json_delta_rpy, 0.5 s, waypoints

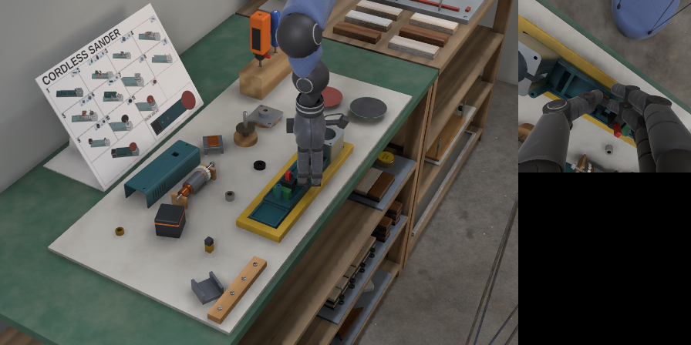R 590 -165 65, -1 -3 -100, -20 98 -3, 8, tips 0 -14 177, 15 20 178, -15 14 178. Base. Camera 438 1167 1158, 15 -76 -63, -98 -19 0

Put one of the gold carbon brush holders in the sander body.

{"arm": {"position": {"x": -0.2, "y": -0.4, "z": 0.2}, "grip": 0.19, "thumb": {"thumb_x": 0.0, "thumb_y": -12.7, "thumb_z": -0.3}, "index": {"index_x": 0.0, "index_y": 0.5, "index_z": 0.0}, "middle": {"middle_x": 0.0, "middle_y": 9.1, "middle_z": 0.6}}, "base": {"forward": 0.0, "left": -0.1, "turn_left": 0.0}}
